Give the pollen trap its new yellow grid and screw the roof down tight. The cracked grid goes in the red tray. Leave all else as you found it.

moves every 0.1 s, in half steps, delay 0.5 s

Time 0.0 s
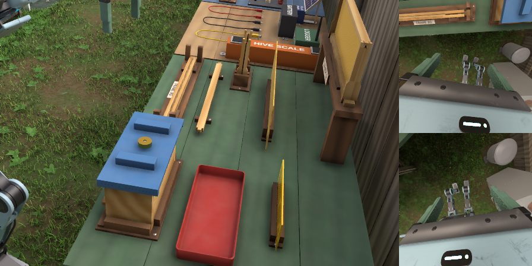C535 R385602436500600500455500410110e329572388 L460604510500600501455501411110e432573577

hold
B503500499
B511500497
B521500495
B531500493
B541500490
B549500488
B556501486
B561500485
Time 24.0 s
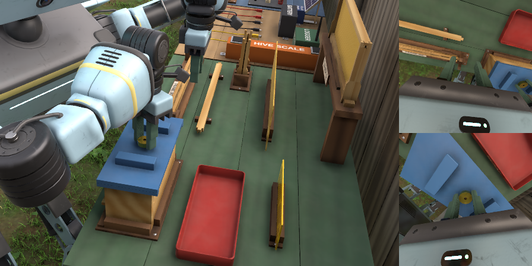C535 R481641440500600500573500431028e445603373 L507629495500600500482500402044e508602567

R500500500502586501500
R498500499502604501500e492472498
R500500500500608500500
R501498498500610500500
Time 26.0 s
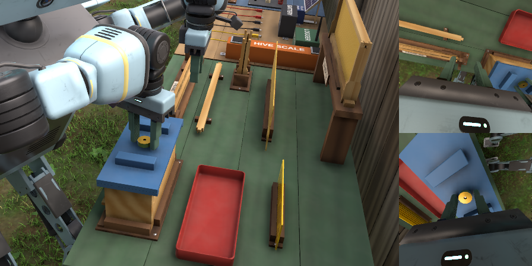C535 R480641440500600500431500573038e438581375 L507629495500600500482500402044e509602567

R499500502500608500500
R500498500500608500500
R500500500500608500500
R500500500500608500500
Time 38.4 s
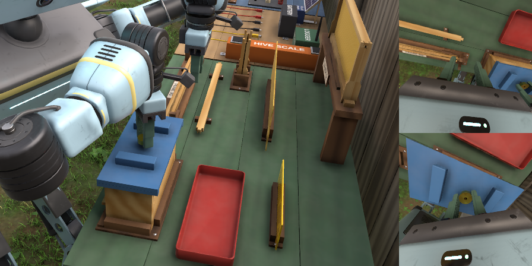C535 R480639440500600500542500409028e444599373 L507629495500600500482500402044e508602567

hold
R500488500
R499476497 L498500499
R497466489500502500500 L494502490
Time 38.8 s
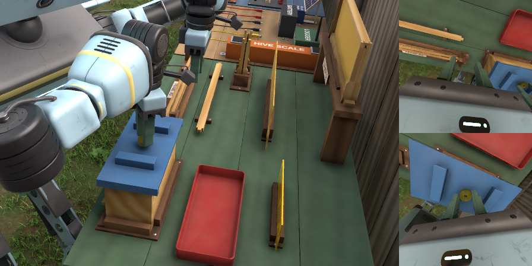C535 R480638440500600500542500409029e443596373 L507629495500600500482500402044e509602567

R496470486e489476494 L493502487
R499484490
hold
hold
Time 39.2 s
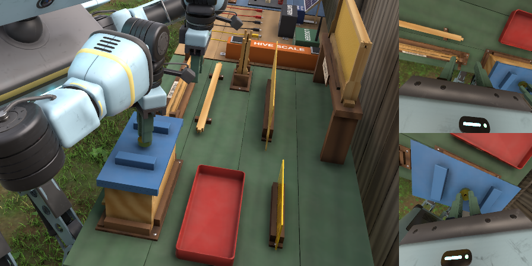C535 R480636440500600500542500409001e443595373 L507629495500600500482500402044e509602567

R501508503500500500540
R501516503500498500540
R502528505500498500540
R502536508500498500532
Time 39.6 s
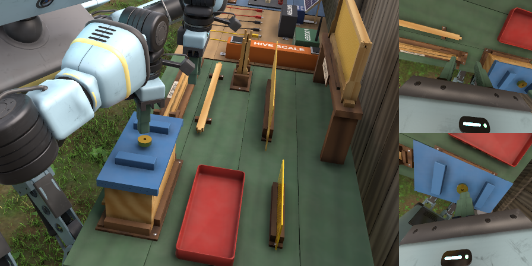C535 R480631438500600500541500409000e441592372 L506629494500600500482500402044e509601566

R502532505
R501520503500498500500
R499510502
hold
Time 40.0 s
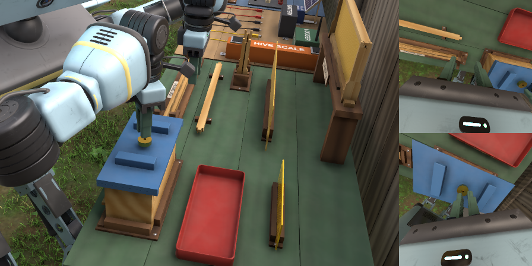C535 R480636439500600500542500409033e442594372 L506629494500600500482500402044e509601566

hold
R500500500500500500460
R501500498500500500460
R501500498500500500463
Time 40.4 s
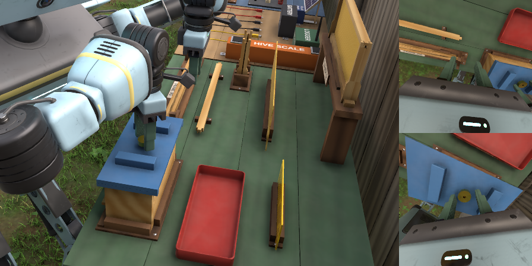C535 R480640439500600500543500410044e443597372 L506629494500600500482500402044e509601566

R501500498
hold
R501494498
R501488498
R500484500
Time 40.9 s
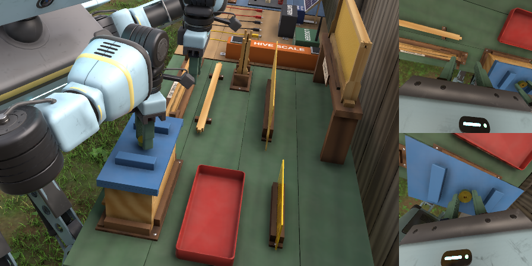C535 R480640439500600500543500410028e443597372 L506629494500600500482500402044e509601566

R500484500
hold
hold
hold
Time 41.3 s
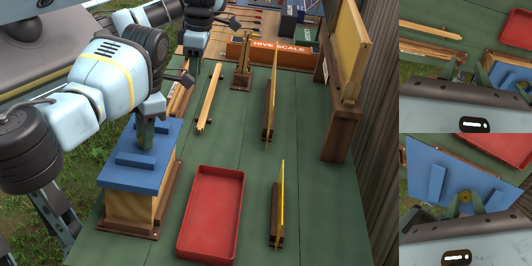C535 R480640439500600500543500410028e443597372 L506629494500600500482500402044e509601566

R500490500
R498478499 L498500499
R496466491500502500500 L494502490
R495460477500504500500 L488504480
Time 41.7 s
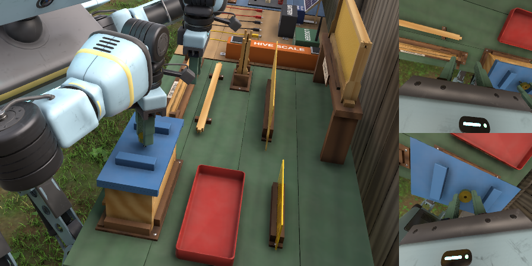C535 R481637439500600500543500410028e443595372 L506629494500600500482500402044e509601566

R491468450500508500500e468468467 L478506461
R485482423500512500500e450464445 L468508442
R479486404500514500500e442482432 L458512422
R480486395500516500500e443500433 L452516412
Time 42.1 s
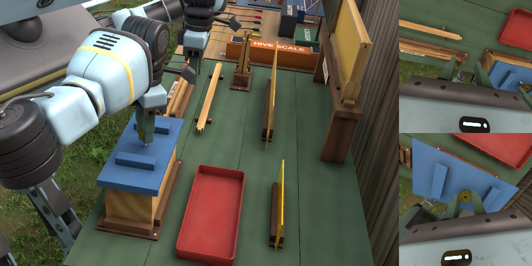C535 R480634439500600500543500410028e442593372 L506629494500600500483500402044e510601565

R479486393499516502500e439508432 L448516408
R480486395499516502500e439504441 L448514408
R481490410500514500500 L455514420
R485490428500510500500 L465510435
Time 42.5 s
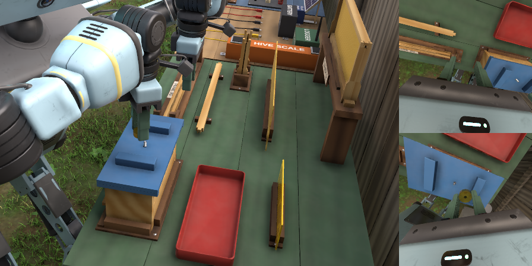C535 R477628423500600500535500406028e432588361 L499631481500600501483501402044e516595553

R490494451499506502500 L477508455497500501500e503484449
R495496472498506499500 L487504474
R498498487 L494502490
R500498496500500500500
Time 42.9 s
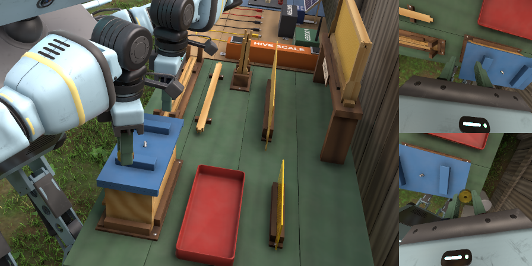C535 R473625403500600500525500403028e419589348 L489634464501600501482501402044e522587530

hold
hold
hold
L497504501
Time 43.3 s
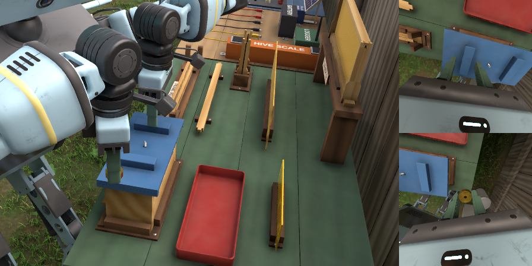C535 R471624393500600500520500402028e414590345 L484636455500600500483500402044e522584522

L497512501500502500500
L497522501
L499528502
L500524500
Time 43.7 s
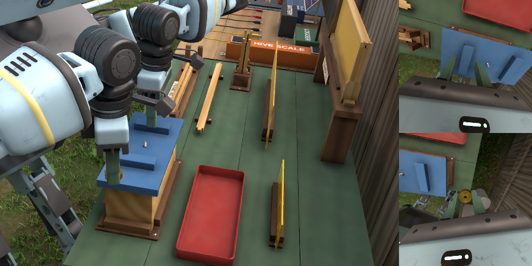C535 R471624393500600500520500402028e415590345 L484636455500600500483500402044e522584522

L500516500
hold
hold
L500500500
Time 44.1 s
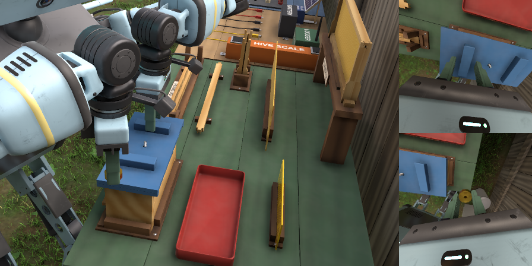C535 R471624393500600500520500402028e415590345 L484641455500600500482500402044e523586521

hold
L500500500500500500460
L500500500500500500460
L500500500500500500462
